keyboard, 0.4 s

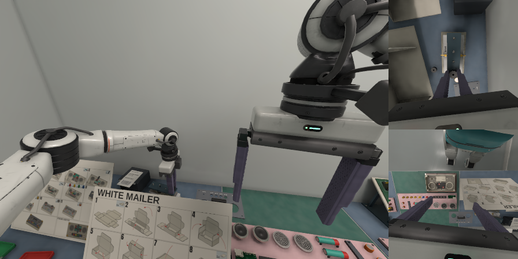R 149 211 172, 0 100 0, -95 0 30, 128. L -99 476 462, 0 100 1, 16 -1 99, 23. Base. Camera 1390, 0 38 93, 100 0 0

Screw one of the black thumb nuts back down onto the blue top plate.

L> e28 x23
